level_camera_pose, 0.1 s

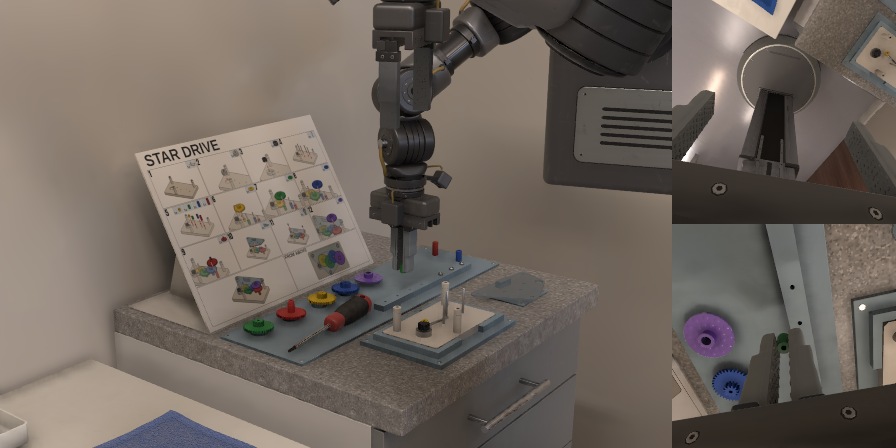R 110 539 1574, -1 100 0, 78 1 -62, 10. L 80 199 1131, 0 100 0, 37 0 93, 110. Camera 593, 0 29 96, 100 0 0
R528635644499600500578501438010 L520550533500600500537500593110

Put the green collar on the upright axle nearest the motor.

R531632631500600500578500438000
